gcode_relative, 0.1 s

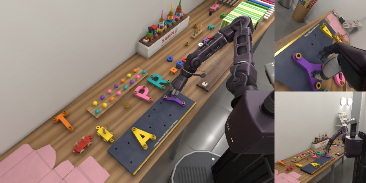R 279 -313 88, 6 -4 -100, 66 75 1, 38, tips 13 14 105, 20 64 106, 5 65 105, -8 34 56, -18 32 51. Base. Camera 489 378 994, 1 -61 -79, -100 -1 -1

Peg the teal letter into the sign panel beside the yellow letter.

G91 G1 X13.9 Y-17.3 Z3.5 A0.8 B0.0 C0.3 S38.2
